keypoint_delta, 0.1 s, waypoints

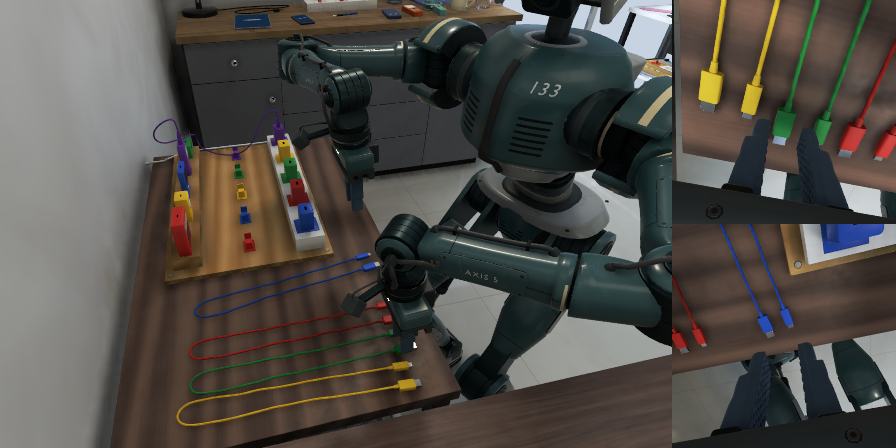R 35 469 671, 8 100 2, -25 0 97, 24. L 111 588 449, 10 100 2, -24 0 97, 24. Base. Camera 614, 0 62 79, 100 0 0

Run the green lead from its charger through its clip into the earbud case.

R500500500500500501500500501 L502517501500500500500500500 B500501500
